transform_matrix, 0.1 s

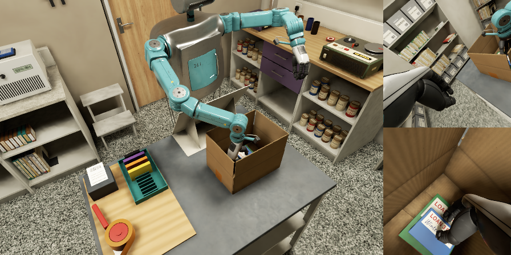R 585 -169 66, 9 56 -82, -12 -81 -57, 35, tips 15 22 124, 21 72 125, 4 71 125. L 558 212 332, 8 -4 -100, -91 40 -9, 6, tips 15 -36 124, 21 -57 125, 4 -57 125. Base. Camera 1036 -762 972, -59 42 -69, 63 77 -7
right matrix: 0.988 -0.125 0.092 0.585 -0.155 -0.811 0.564 -0.169 0.004 -0.571 -0.821 0.066; gripper: 0.035; thumb: 0.015 0.022 0.124; index: 0.021 0.072 0.125; middle: 0.004 0.071 0.125
left matrix: -0.404 -0.911 0.078 0.558 -0.915 0.403 -0.039 0.212 0.004 -0.087 -0.996 0.332; gripper: 0.006; thumb: 0.015 -0.036 0.124; index: 0.021 -0.057 0.125; middle: 0.004 -0.057 0.125
base: 0.000 0.000 0.000

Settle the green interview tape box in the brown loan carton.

right matrix: 0.988 -0.126 0.092 0.585 -0.156 -0.809 0.566 -0.167 0.003 -0.574 -0.819 0.110; gripper: 0.038; index: 0.021 0.074 0.126; middle: 0.003 0.074 0.126
left matrix: -0.404 -0.911 0.078 0.558 -0.915 0.403 -0.039 0.211 0.004 -0.087 -0.996 0.332; thumb: 0.015 -0.036 0.125; middle: 0.004 -0.057 0.126
